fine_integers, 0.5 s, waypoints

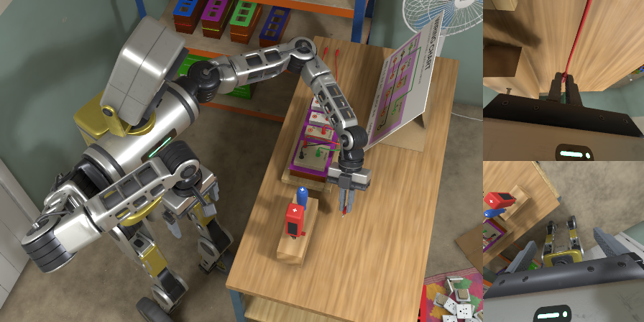R 330 -91 404, 0 0 -100, 0 -100 0, 110. L 488 297 76, 28 -46 -84, 95 27 17, 10. Base. Camera 878 -436 1505, -42 39 -82, 75 66 -7
33009,-9078,40353,-31413,11,-12,11000,48790,29731,7554,16097,20340,-2583,956,0,0,0

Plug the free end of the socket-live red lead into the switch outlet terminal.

33003,-9080,40352,-31414,10,-19,11000,46257,32995,15664,19365,13852,541,29,-2,4,3
